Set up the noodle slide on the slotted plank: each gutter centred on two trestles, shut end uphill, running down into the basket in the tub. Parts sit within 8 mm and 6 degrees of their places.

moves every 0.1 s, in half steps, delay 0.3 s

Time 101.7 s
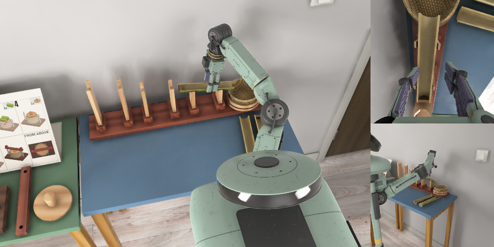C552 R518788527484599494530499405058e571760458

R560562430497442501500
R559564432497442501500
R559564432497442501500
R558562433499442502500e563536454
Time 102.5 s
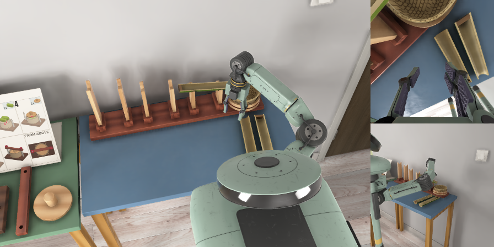C552 R542807499492599485589500455058e603772441

R532532461497464501500e527512465
R523522474497474501500e518514478
R514512487500486500500
R506506495500494500500
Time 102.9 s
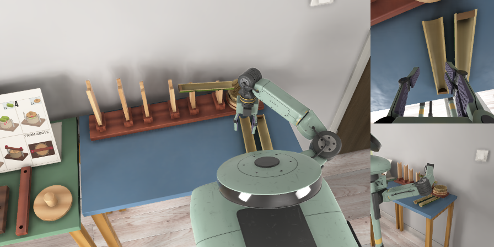C552 R552817489498599483599500488058e612774431

R501500498
hold
hold
hold
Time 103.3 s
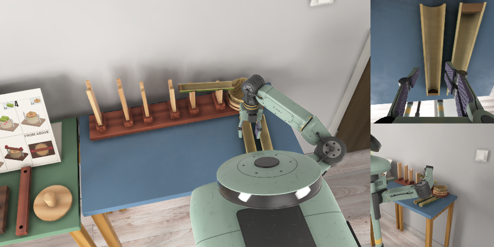C552 R556821484500599483600501505058e615776427

R500508500e499494497
R502516501e499488494
R502524501e498482492
R502528501501500498500e499490494
R500526500
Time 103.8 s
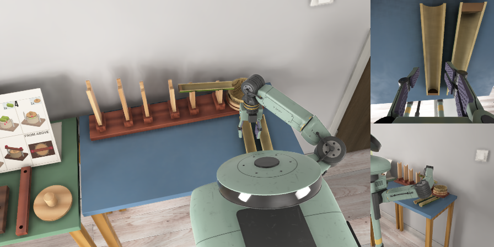C552 R556821484500598483600501505058e614776427

R500520500500500500481
R500512500
R500506500
hold
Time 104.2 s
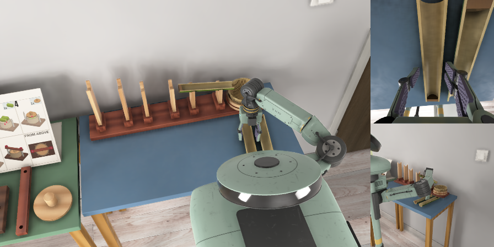C552 R556827484501599483600500505058e614774426

R500498500
R499490502
R496478502
R481466506500508500495
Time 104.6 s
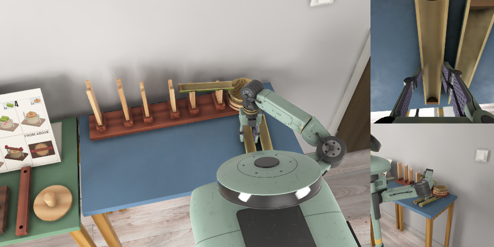C552 R556828484501598482600500505044e615775426

R463456511498518499500
R440448517496526499500
R425446521496534499500
R410444525496540502500
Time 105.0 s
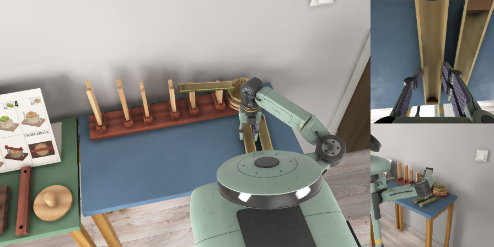C552 R555824484500598483600500503043e613773427

R405444529496544502500e445476552
R402446530496544502500e443490558
R402446530496544502500e441490554
R402448530498544503500e441496554
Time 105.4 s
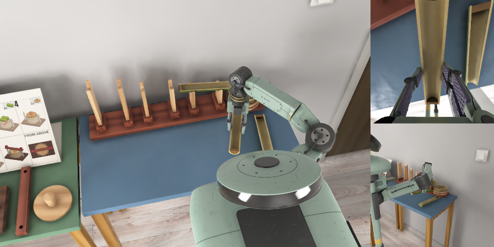C552 R540814488497598480598499480043e604765435

R403448528498544503500e439492546
R403448528498544503500e435494545
R405446529498544503500e433494541
R405446529497544505500e430488534
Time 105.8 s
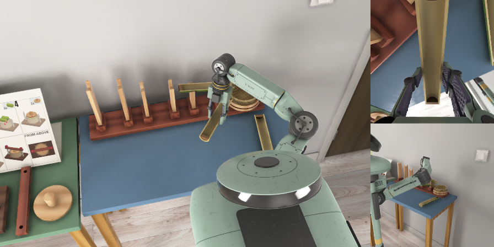C552 R520802494489597480587500450043e591762447

R405448529497544505500e427490532
R405448529499544504500e425490528
R405448529499544504500e421494526
R405448529499542504500e416492523
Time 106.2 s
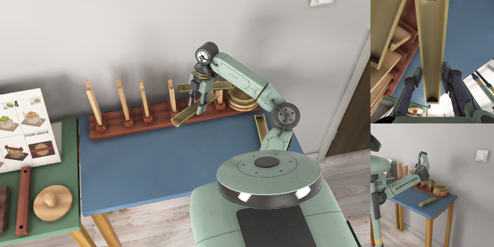C552 R499791500480596482567499426043e576760456

R406450530499542504500e413486513
R417460535501536506500
R433472544502528504500
R452486552501520503500
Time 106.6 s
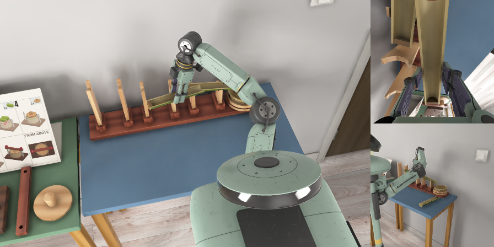C552 R479780506473595487541499409043e559759461

R470500554502512501500
R487508544
R496508531
R499504519
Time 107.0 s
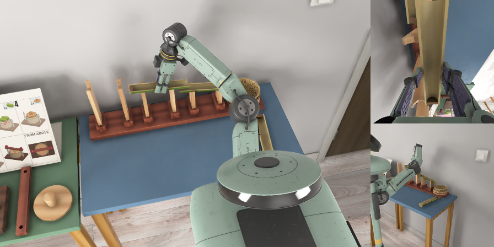C552 R465773514469595492521499402043e541756462

hold
hold
hold
R502508501
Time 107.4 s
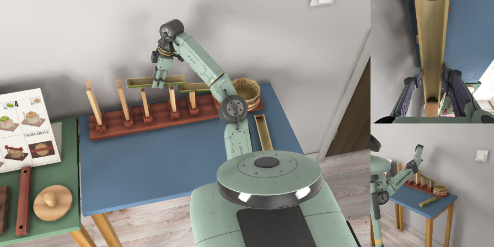C552 R463775521468595494518500402043e533758463

R502518501
R502526501501500503500
R500528500501502503500
R500524500
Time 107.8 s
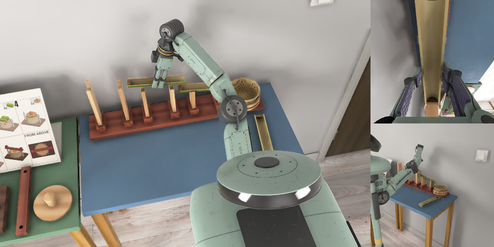C552 R463775522468595494519500402043e533758463

R500518500
R500510500
R500506500500500500515
hold
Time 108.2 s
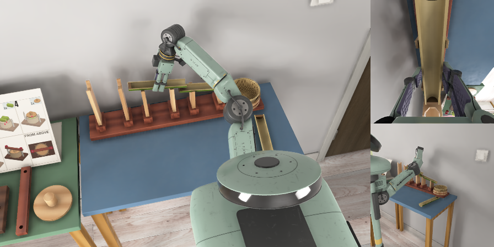C552 R463781522467594495518501402043e538760465

hold
hold
hold
hold
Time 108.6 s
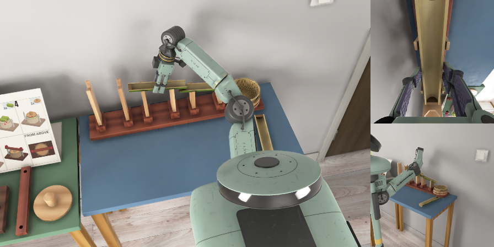C552 R463782522467594495518501402051e539761465

R500498500
R500492500
R500486500
R506476499500498500500
R512470496501496498500
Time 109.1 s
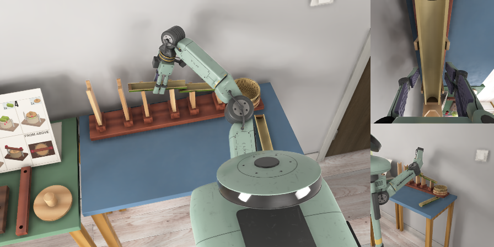C552 R463782522467594495518501402058e539761465

R534466489505490496500
R559468482509486494500
R582474476510480492500
R594482473511476491500
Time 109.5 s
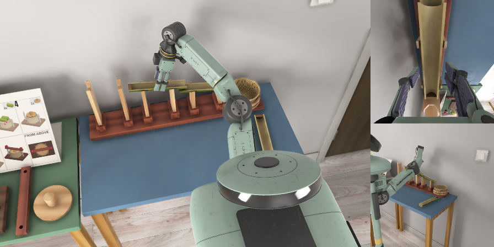C552 R464777521468595495520501402058e538759464

R601498470510474490500
R606510469511472488500
R604522469512472489500
R603530471512472489500
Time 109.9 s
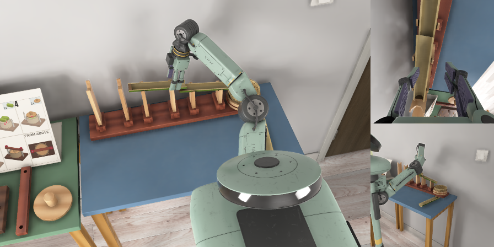C552 R482772516474597498534508406058e551755460

R605536471511474488500
R604538469511474488500
R602538468511472488500e590530460
R603536471511472488500
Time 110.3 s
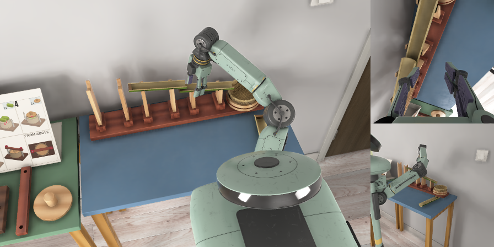C552 R503777510481598503553513416058e572755454

R603536471510472490500
R603536471511474491500
R604536469512474489500
R604538469512474489500
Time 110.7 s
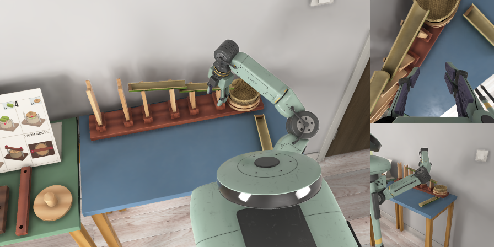C552 R522783505487599509567515427058e592760445

R601536470511472488500
R600536472511472488500e559532422
R600534472511474488500e554524411
R604536469512474489500e551534409
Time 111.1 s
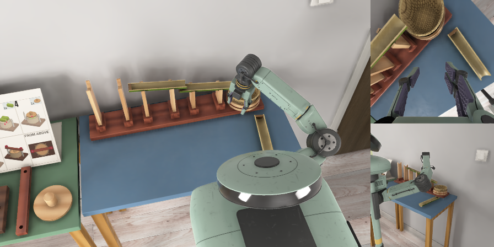C552 R546792498492598517582516445058e608768432

R601536470511474491500e544532404
R601538470512474489500e536528398
R598538470511474488500e530538407
R593540471512472489500
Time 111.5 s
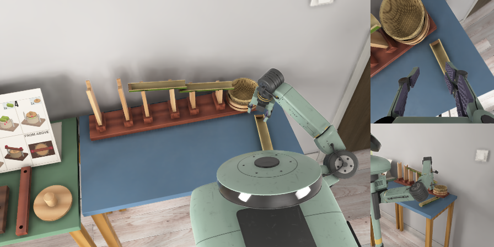C552 R567799492496597525592513464058e620775415

R587546475512472489500
R582550476512474489500
R574552478512474489500
R563548483511476491500
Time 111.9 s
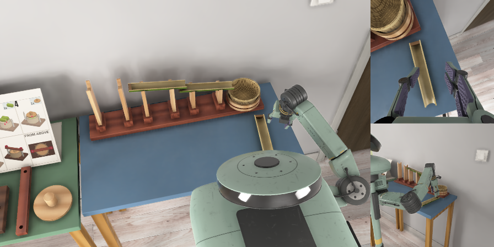C552 R585807487497595532598509481058e627785395

R546538486508482491500
R531524490505490493500
R516512494502494497500
R508506498
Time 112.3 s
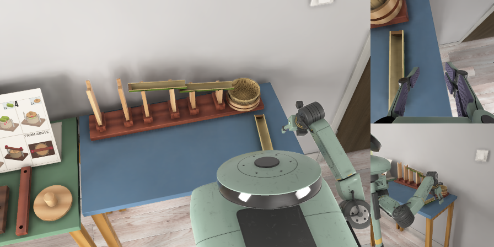C552 R602818482497591540600503502058e630799381

hold
hold
hold
B500502500
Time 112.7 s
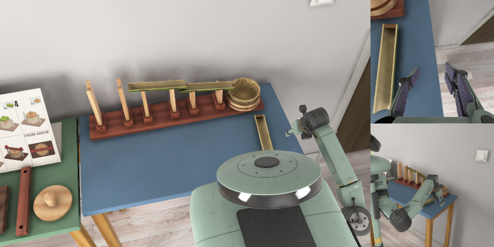C552 R605821481497591542600500506058e629804377

B502508500
B504517500
R497500501 B507526500
B509533500
B511537500
